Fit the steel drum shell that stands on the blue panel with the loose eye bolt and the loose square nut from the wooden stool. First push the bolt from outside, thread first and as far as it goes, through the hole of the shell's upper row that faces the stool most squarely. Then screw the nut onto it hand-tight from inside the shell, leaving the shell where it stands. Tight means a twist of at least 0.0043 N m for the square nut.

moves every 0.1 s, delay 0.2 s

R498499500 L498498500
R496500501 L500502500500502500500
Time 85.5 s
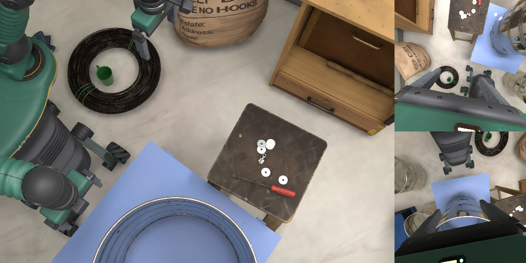C573 R438756279500600500554500584110e363696297 L483736381500600500446500416110e409691387

R492503504500500500492 L502508499500506500500
R486508508 L506518499500513500500
R479514513500500500492 L510529499500521499500
R472518517 L513538498500527499500
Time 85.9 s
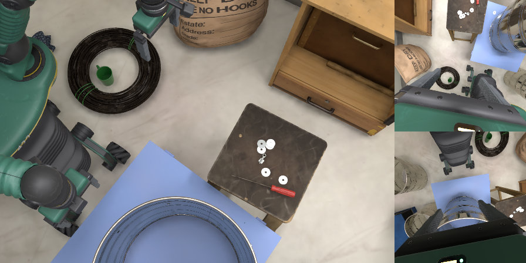C573 R436758280499600500554500584102e361695298 L484739381500600500440500420110e409691387

R467522521500500500491 L515545498500532500500
R464524523 L517549497500534500500
R463525523500500500492 L518550497500535499500
R463525523 L518549498500535499500
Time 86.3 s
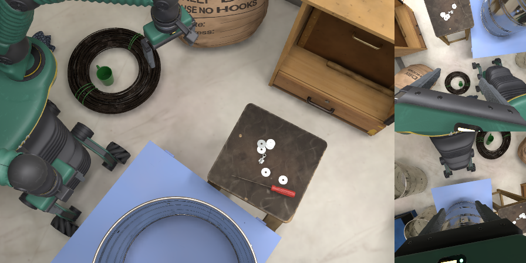C573 R425767288500600500554500584085e350689302 L491757380499600500413499451110e413693387

R462525523501500500491 L518549498500535499500
R463525523 L518550497500534499500
R463525523 L518550497500534499500
R472518516 L513536498499526499500
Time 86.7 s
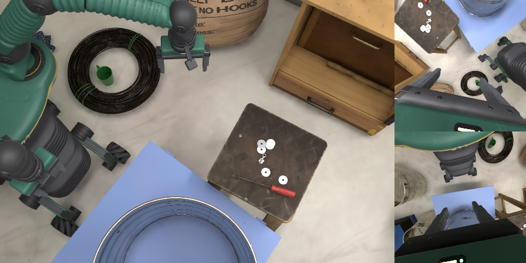C573 R409779298500600500554500584068e337685306 L499778379499600500400499501110e421699388

R486507507 L506516500499512498500
L501502499500503498500
R499498500
R498499500500500500494 L500499499500501500500
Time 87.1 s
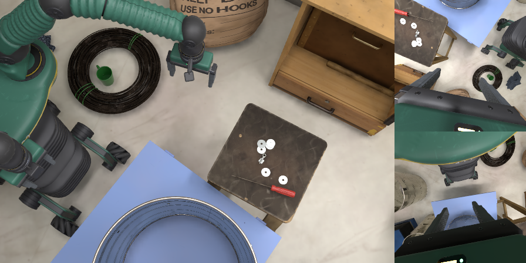C573 R400785304500600500554500584068e329684308 L504792378500600500405500530110e428705389

R490506506 L504512500500509500500
R481512512 L509526499500518500500
R484510510e493499497 L508522499500516500500
Re498500496
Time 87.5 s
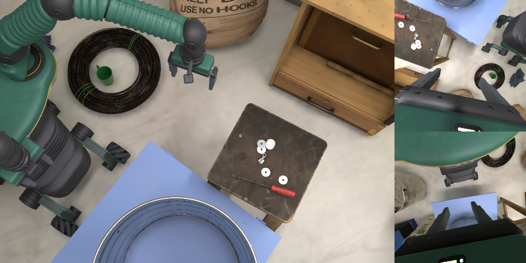C573 R397788306500600500554500584062e327684308 L506797378500600500409500543110e432708390

R497500501
R495501501 L499501500500502499500
R493503503500500500497 L502507500500506499500
R493504503500500500497 L503508500500506499500
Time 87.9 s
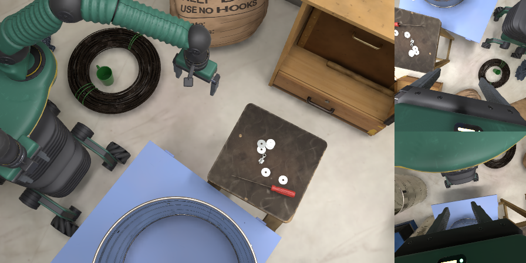C573 R395789307500600500554500584062e326683307 L507800378499600500412500548110e433709390

L501503500500503500500
hold
hold
hold
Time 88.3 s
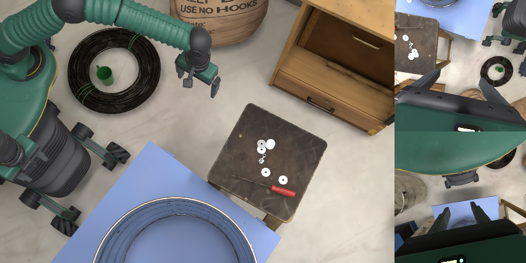C573 R393791308500600500555500584059e325683307 L508803378500600500416500554110e434711390

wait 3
R498498500 L498497499
hold
R498498500 L498497499
hold
hold
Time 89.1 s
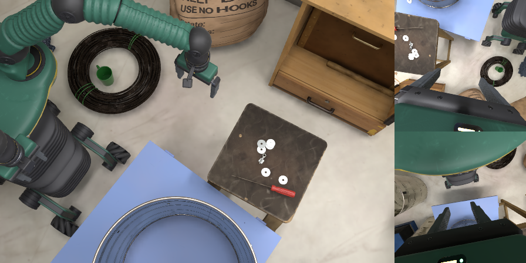C573 R393790308500600500554500584059e325683307 L508802378500600500416500554110e434711390

hold
R499502500e502503499 L499502500e500504500
R499509500e502510499 L499508500e500510500
R499516500e501517499 L499515500e500518500
R499522499e502521500 L499521500e501522500
R499525500e504522501 L499525500e502523500
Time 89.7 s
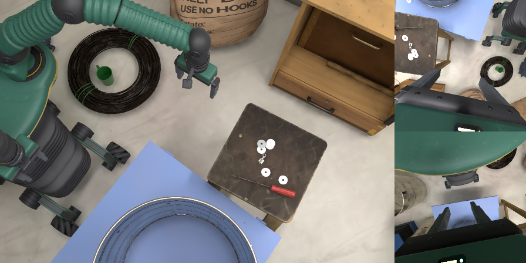C573 R393792309500600500554500584059e325685307 L508804378500600500416500554110e434712390

R498523500e503521501 L499523500e501522500
R499520500e501521501 L499519500e500521500
R499518499e500521500 L499517500e500521500
R499519499e501521500 L499518500e500521500
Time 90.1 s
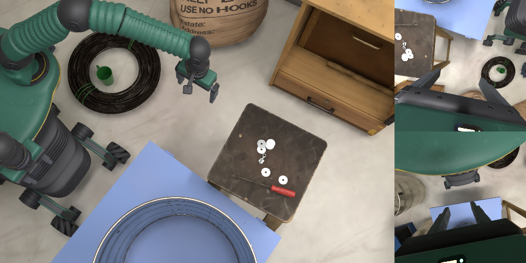C573 R393803309500600500554500584059e326694307 L508815378500600500416500554110e434722390

R499519500e501521500 L499518499e500521500
R499519500e501521500 L499519499e500521500
R499518500e500521500 L499518500e500521500
R499517500e500521500 L499516500e500521500
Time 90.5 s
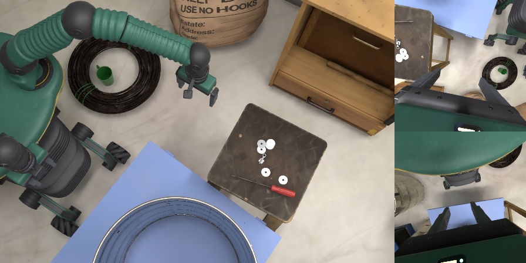C573 R393812308500600500554500584059e326703307 L508823378500600500416500554110e434730390

R499513500e498521499 L499512500e499519500
R499506500e498513500 L499505500e499512500
hold
hold
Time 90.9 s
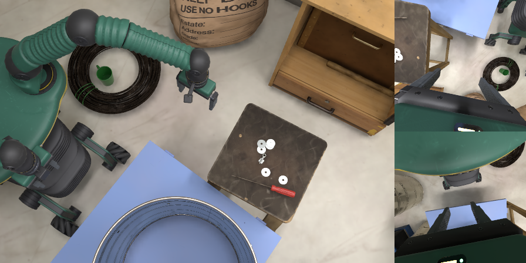C573 R393819308500600500554500584059e325712306 L508831378500600500416500554110e434739390

hold
hold
hold
hold
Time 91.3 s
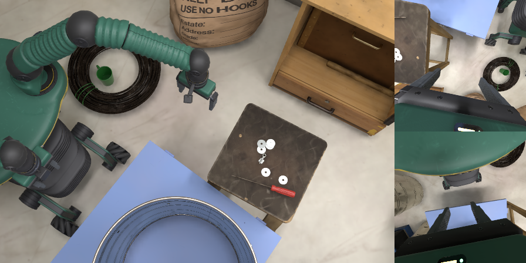C573 R393819309500600500554500584059e325713306 L508831378500600500416500554110e434740390

hold
Re501500496
hold
hold
Re502500495
